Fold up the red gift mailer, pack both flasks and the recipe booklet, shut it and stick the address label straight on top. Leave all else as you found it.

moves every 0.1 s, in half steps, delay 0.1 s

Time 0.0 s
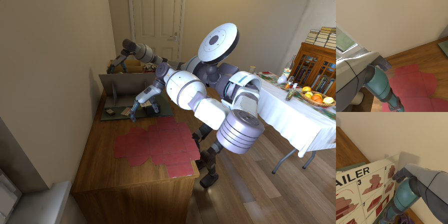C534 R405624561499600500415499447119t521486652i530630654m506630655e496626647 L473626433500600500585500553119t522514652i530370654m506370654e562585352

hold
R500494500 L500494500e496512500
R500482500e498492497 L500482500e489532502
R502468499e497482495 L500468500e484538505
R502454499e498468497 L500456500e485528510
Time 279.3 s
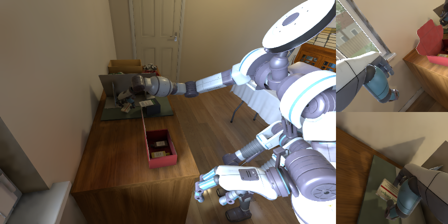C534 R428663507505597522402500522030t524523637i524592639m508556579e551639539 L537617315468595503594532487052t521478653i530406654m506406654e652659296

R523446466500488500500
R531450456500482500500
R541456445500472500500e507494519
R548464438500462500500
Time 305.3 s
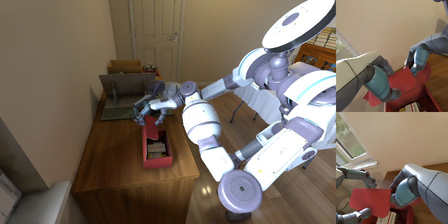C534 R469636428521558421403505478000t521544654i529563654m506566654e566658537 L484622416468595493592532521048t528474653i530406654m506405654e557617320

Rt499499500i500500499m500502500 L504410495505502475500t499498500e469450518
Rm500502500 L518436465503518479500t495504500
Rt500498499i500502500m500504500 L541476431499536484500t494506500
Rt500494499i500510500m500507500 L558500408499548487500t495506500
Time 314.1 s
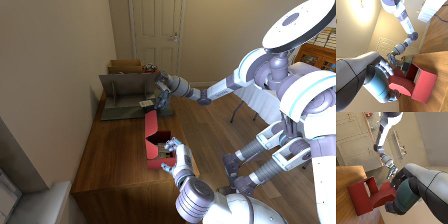C534 R489629461464565433546450427051t521523653i530594655m505594655e582660551 L504629362447565555476550417052t522478653i530406654m505406654e625634281

R482478497509530466500 L482478497501470464500
R478474495509536459500 L478474500502464458500
R477472493510540453500 L474470500501460454500e488432470
R473470491510540453500 L472472501502458451500
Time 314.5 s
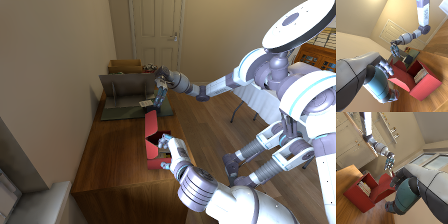C534 R485625461471579446512447416051t521523653i530594655m505594655e578653556 L500625361457579544511553416052t522478653i530406654m505406654e623624276

R468470487510540453500 L466470503502460451500
R461472484509540451500 L461472506504460450500
R452474474508538452500 L448474514506462454500
R443478458504534455500 L433478526507466455500
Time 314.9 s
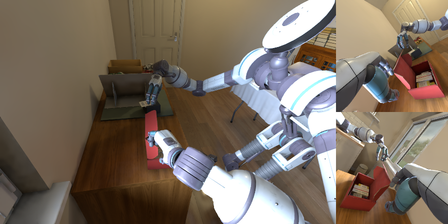C534 R479620458487590458472456415051t521522653i530594655m505594655e567643557 L493620362476590537551544426052t522478653i530406654m505406654e614614275

R434482445502528458500 L421482536509472459500
R430486438500522462500 L414486540512478464500
R444490450497514473500 L435492532510484475500e427494537
R474494474498508489500 L469496518
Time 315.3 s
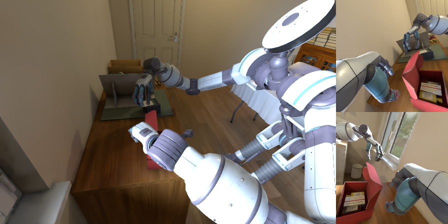C534 R466617447506591459449468420051t521522653i530594655m505594655e553637545 L478617369494591541572533438052t522478653i530406654m505406654e595613283

hold
hold
hold
hold
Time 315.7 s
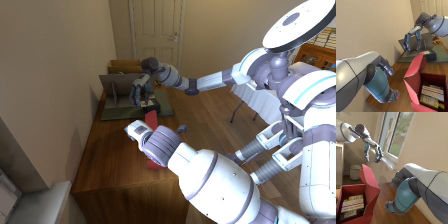C534 R467616446505591459448467421051t521522653i530594655m505594655e552637545 L478616370493591541572533439052t522478653i530406654m505406654e594612283

R494504499 L496504500
R494502499 L496502500
R497502499 L498502501
hold
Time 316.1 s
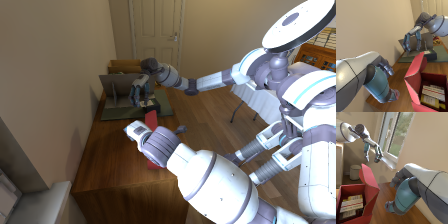C534 R466617446505591459448467421051t521522653i530594655m505594655e552637544 L477617370493591541572533439052t522478653i530406654m505406654e594613284

hold
hold
R510520489504506495500 L497522514497502495500
R519542478509510492500 L496544527494502490500
R522556472507512493500 L497558533494500490500
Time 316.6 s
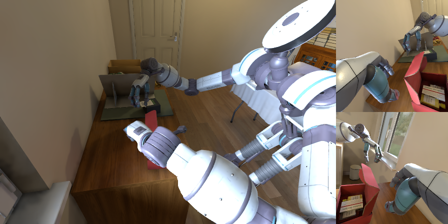C534 R467620445506592460445470422051t521522653i530594655m505594655e553638545 L477620372496592540573530438052t522478653i530406654m505406654e592614285

R516556473504510495500 L502554529497496495500
R515552471500508496500 L509552530500494496500
R517544470500508496500 L514544529500490496500
R518526472501512494500 L514526529500486493500
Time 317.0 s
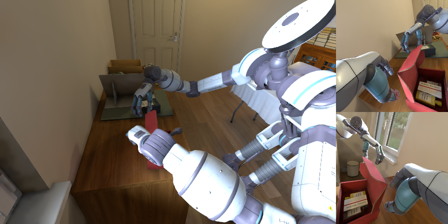C534 R470631439507592462439474425051t521522653i530594655m505594655e557643544 L477631378499592538576525440052t522478653i530406654m505406654e592617287

R522512474504518491500 L514512529501482490500e506492494
R519504474504524488500 L512502530500476488500
R514502470503526486500 L508502531499474487500
R508504464502516489500 L502504537498484489500
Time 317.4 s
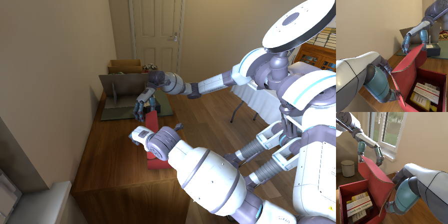C534 R474634434509593463427481434052t520522653i530594655m505594655e557645542 L480634384501593538585519452052t521479653i530406654m505406654e592616286

R504502462505506492500t501500501 L496502538497494492500
R502502473t502500501 L497502528
R500500488 L499500513t501498500
Rt503502500
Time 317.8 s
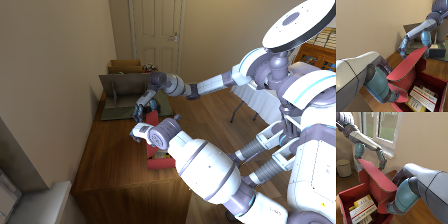C534 R475634428512593465423486437053t520520654i530594655m505594655e554644538 L480634390504593537588514456054t520480653i530406654m505406654e588616289

hold
Lt502497500
R502502499498500501500t503502500 L501502502501502502500
R515504502490496511500 L514504500506504513500t503497500
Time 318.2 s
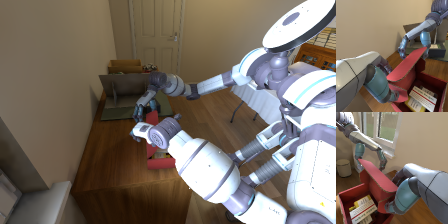C534 R475634428512593465424486437053t521521654i530594655m505594655e554645538 L480634390503593537588515455053t520479653i530406654m505406654e588616289

R532506506483494522500t503502500 L533508500511506524500
R543510508481492529500t503503499 L544512498515508531500
R543512508481490529500 L545512500516510532500
R539518509479488527500 L539518499515512531500
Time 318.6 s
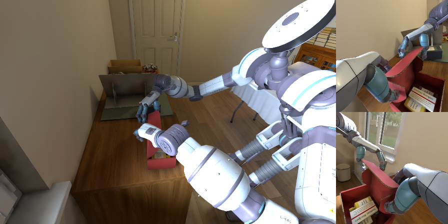C534 R481635429499590455430468436052t522522653i530594655m505594655e567652545 L485635390490589544582532453052t522478653i530406654m505406654e601621284

R536522508479486527500t501502500 L536522501512514530500
R534524509481484526500t500502500 L535526499512516530500
R533526510483482525500t499501500 L534526497514518529500
R531528511483480525500i500498500 L532530494513520527500
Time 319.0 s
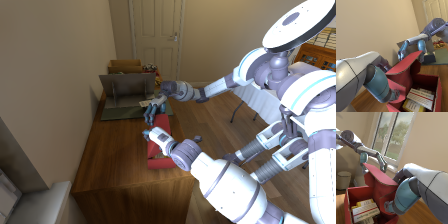C534 R488639430488582444445447435052t523522653i530595655m505594655e581659551 L492639390476582552568553449051t522478653i530406654m505406654e614626280

R528530511485478524500t499501500e553526509 L527532494512522526500
R524532511486474523500t499501500i500497499 L524534497509526525500
R520530509487474520500t499501500 L521532496508526523500t500499500e527572535
R512520507490482514500t499501500i500497499 L512520497505518516500
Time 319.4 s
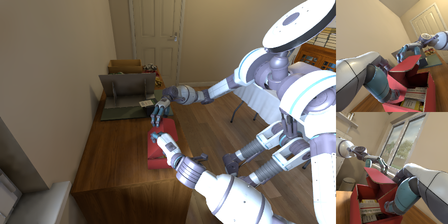C534 R493644432484573433466433434052t522522653i530595655m505594655e590664552 L498644390471573562548567443051t523478653i530406654m505406654e621639285

Rt499501500i500497500 L505506497t499500500
L504476488
L509456477499498498500
Rt499502500 L512448478497486495500t499499500
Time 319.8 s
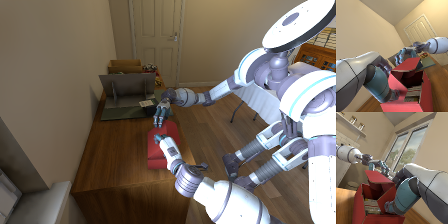C534 R494646432485570430472429435052t521521653i530594654m505594655e591665551 L500643388471571564541570442052t522478653i530406654m505406654e623638284

L511458488494476490500t499500500
L510470496491472489500
L507480503491474489500t500501500
L506486506494476490500e497424469
